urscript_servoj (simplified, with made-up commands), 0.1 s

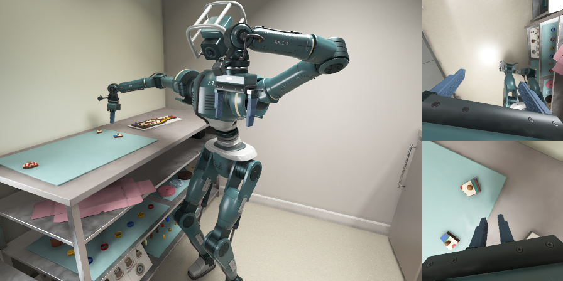R joints 79 98 -92 64 -82 71 -5, 284 -736 934, 13 -7 -99, -49 -87 0, 22. L joints 9 120 11 114 126 -95 27, 318 375 1180, 0 0 -100, 0 -100 0, 110. Torso joints 414. Base. Camera 801 833 1335, -62 -71 -32, -76 65 3
right: servoj([1.3835, 1.7144, -1.6053, 1.1253, -1.4359, 1.2416, -0.0909])
right: rq_move(204)
left: servoj([0.1566, 2.1003, 0.1989, 1.9979, 2.1999, -1.6554, 0.4686])
left: rq_move(0)
set_torso([0.414])
set_base([0.000, 0.000, 0.0000])

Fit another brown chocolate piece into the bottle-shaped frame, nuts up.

right: servoj([1.3667, 1.5812, -1.5832, 1.0114, -1.4524, 1.2106, 0.0116])
set_base([0.000, 0.000, -0.0001])
